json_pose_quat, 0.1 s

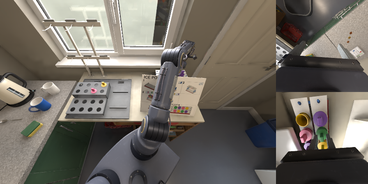R 237 -748 150, 0 0 -100, -70 71 0, 28. L 344 463 322, 0 0 -100, 0 100 0, 110. Base. Head -45 53. Camera 25 -54 689, 43 -43 -80, -70 -71 0
{"right": {"position": [0.237, -0.748, 0.150], "rotation": [0.000, 0.379, -0.925, 0.001], "gripper": 0.028}, "left": {"position": [0.344, 0.463, 0.322], "rotation": [0.001, 0.000, -1.000, 0.000], "gripper": 0.110}, "base": [0.000, 0.000, 0.000], "head": [-0.780, 0.918]}

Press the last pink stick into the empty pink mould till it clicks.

{"right": {"position": [0.247, -0.735, 0.178]}, "head": [-0.778, 0.918]}
